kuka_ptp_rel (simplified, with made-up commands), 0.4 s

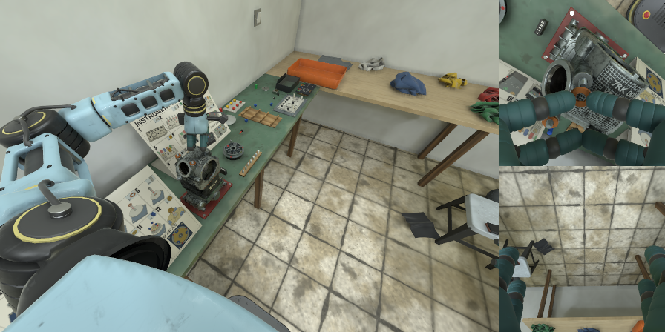R joints -13 91 31 128 90 -88 -51, 419 -340 1137, 34 0 -94, 0 100 0, 112, tips 19 -66 131, 19 66 131, -19 66 131, -19 -66 131. L joints 64 79 -59 105 84 -101 60, 420 418 1045, -6 8 -99, -81 -59 1, 7, tips 19 11 109, 19 -13 109, -19 -6 108, -19 7 108. Torso joints 767. Base. Head 31 49. Camera 119 41 1465, 56 34 -75, 52 -85 0

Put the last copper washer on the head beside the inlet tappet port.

L: PTP_REL {A1 -1.21, A2 -0.43, A3 -0.67, A4 0.17, A5 -0.79, A6 1.63, A7 0.62}
L: GRIP(0.0)
